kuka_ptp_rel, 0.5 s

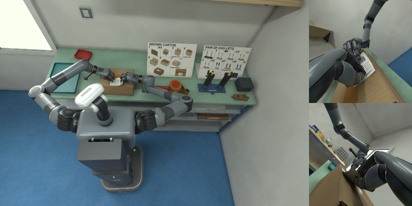R joints 44 71 -70 111 13 34 40, 511 -35 976, 27 74 -61, -4 65 76, 0, tips 17 39 123, 24 52 124, 6 51 124, -13 50 120. L joints 56 64 -54 102 139 -55 -68, 520 52 958, -5 -46 -89, 9 88 -46, 0, tips 16 -47 120, 24 -52 125, 6 -51 124, -13 -51 121. Torso joints 620. Base. Camera -305 -168 2044, 49 -9 -86, -4 -100 8

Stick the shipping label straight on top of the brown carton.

R: GRIP(0.5)
R: SET_thumb({thumb_x -1.6, thumb_y -5.1, thumb_z 1.6})
R: SET_index({index_x 0.7, index_y 2.2, index_z 0.8})
R: SET_middle({middle_x 0.0, middle_y 1.5, middle_z 0.7})
L: SET_thumb({thumb_x 0.9, thumb_y -1.0, thumb_z 0.7})
L: SET_index({index_x 0.0, index_y 1.0, index_z -1.0})
L: SET_middle({middle_x 0.0, middle_y 1.1, middle_z -0.7})
